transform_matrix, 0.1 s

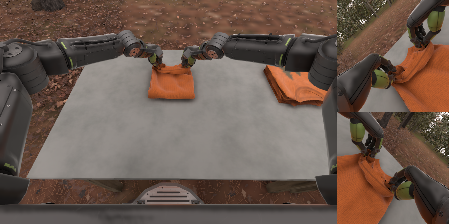R 663 -86 47, 13 13 -98, 91 39 17, 0, tips 15 52 119, 23 56 125, 3 57 125, -13 53 122, -27 54 110. L 673 53 50, 13 -13 -98, -90 40 -17, 0, tips 13 -50 120, 23 -57 125, 3 -61 125, -13 -54 121, -27 -56 109. Base. Head 0 55. Camera 96 0 490, 57 0 -82, 0 -100 0
right matrix: -0.401 0.907 0.126 0.663 0.913 0.385 0.133 -0.086 0.072 0.169 -0.983 0.047; gripper: 0.000; thumb: 0.015 0.052 0.119; index: 0.023 0.056 0.125; middle: 0.003 0.057 0.125; ring: -0.013 0.053 0.122; little: -0.027 0.054 0.110
left matrix: -0.414 -0.900 0.133 0.673 -0.908 0.399 -0.128 0.053 0.062 -0.174 -0.983 0.050; gripper: 0.000; thumb: 0.013 -0.050 0.120; index: 0.023 -0.057 0.125; middle: 0.003 -0.061 0.125; ring: -0.013 -0.054 0.121; little: -0.027 -0.056 0.109
base: 0.000 0.000 0.000
head: 0.000 0.958

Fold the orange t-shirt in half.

right matrix: -0.403 0.907 0.126 0.663 0.913 0.387 0.134 -0.086 0.072 0.169 -0.983 0.046; thumb: 0.021 0.079 0.101; index: 0.019 0.035 0.114; middle: 0.004 0.046 0.119; little: -0.027 0.055 0.110
left matrix: -0.414 -0.901 0.132 0.673 -0.908 0.398 -0.130 0.053 0.065 -0.174 -0.983 0.049; thumb: 0.021 -0.079 0.100; index: 0.020 -0.035 0.115; middle: 0.004 -0.049 0.120; ring: -0.013 -0.055 0.121; little: -0.027 -0.055 0.109
